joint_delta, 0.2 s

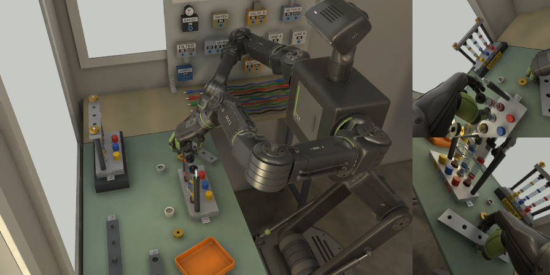R joints 75 75 -95 129 -130 44 -141, 404 -225 16, 3 2 -100, 87 50 4, 30, tips 15 24 124, 23 69 125, 6 69 125, -10 43 56, -22 42 51. L joints 103 17 -95 109 62 -73 78, 461 -54 154, 4 -2 -100, -94 34 -4, 39, tips 15 -20 124, 24 -74 125, 6 -74 125, -10 -40 66, -21 -39 60. Torso joints 365. Base. Camera 625 874 959, -18 -76 -63, -97 24 0

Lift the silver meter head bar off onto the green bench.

R501500499498506496492486t500503500i500498500m500498500r500500500l500500500 L513503515496522491486501t500500500i500500500m500500500r500500500l500500499 B500500500
